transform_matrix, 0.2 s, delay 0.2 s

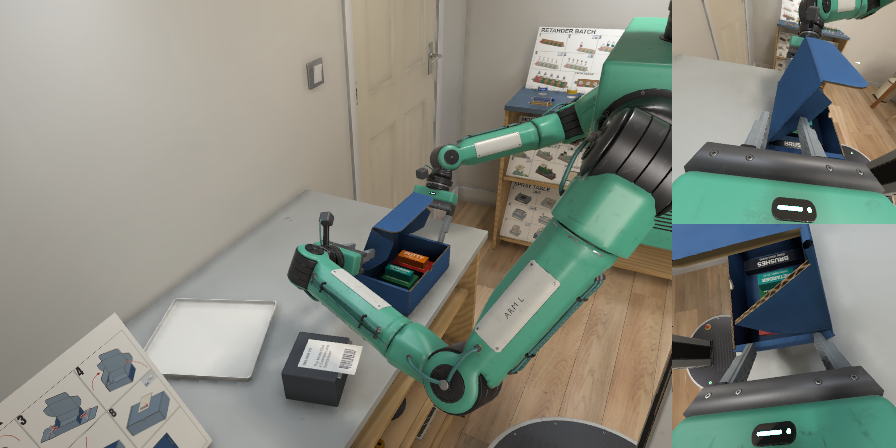R 528 -131 898, 2 60 -80, 100 -4 0, 86. L 586 101 968, -3 -93 -37, -100 3 -1, 43. Base. Camera 59 956 1649, 49 -71 -52, -85 -53 -7
right matrix: 0.028 0.999 0.022 0.528 0.801 -0.036 0.598 -0.131 0.598 0.001 -0.801 0.898; gripper: 0.086
left matrix: -0.023 -0.999 -0.028 0.586 -0.374 0.034 -0.927 0.101 0.927 -0.011 -0.374 0.968; gripper: 0.043
base: 0.000 0.000 0.000

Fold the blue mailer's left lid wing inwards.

right matrix: 0.027 0.999 0.032 0.528 0.809 -0.041 0.586 -0.130 0.587 0.010 -0.810 0.887; gripper: 0.085
left matrix: -0.018 -1.000 -0.025 0.596 -0.311 0.029 -0.950 0.071 0.950 -0.010 -0.311 0.966; gripper: 0.021
